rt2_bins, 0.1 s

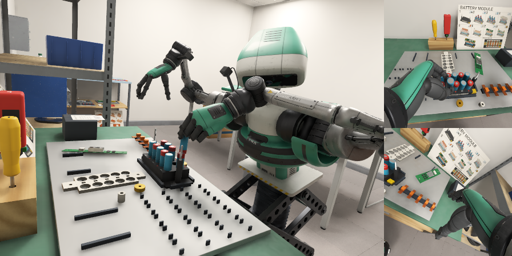R 421 -308 185, 0 0 -100, 100 0 0, 96, tips 15 -12 123, 21 106 124, 4 106 125, -13 107 122, -28 104 102. L 470 33 131, 13 -61 -78, -98 -22 0, 6, tips 14 -32 124, 15 -62 126, 6 -45 63, -10 -43 56, -22 -41 51. Base. Camera 821 587 313, -54 -81 -24, -84 52 13

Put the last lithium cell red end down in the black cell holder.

0 128 128 128 128 128 128 0 128 128 128 128 128 128 128 128 128 128 128 128 128 128 128 127 128 126 126 127 149 255 128 128 128 128 128 128 128 128 128 128 128 128 128 128 128 128 128 128
